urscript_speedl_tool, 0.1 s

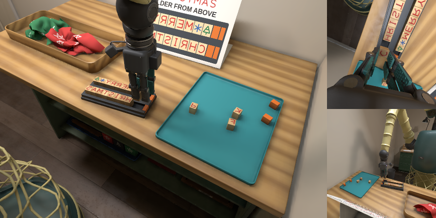R -51 432 476, 0 100 -1, 35 1 94, 23. Base. Camera 523, 1 73 69, 100 -1 0

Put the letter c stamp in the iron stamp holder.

speedl(in_tool([0.024, 0.004, 0.041, 0.01, -0.04, 0.04]), a=5)
rq_move(216)
set_base([0.000, 0.000, 0.00])
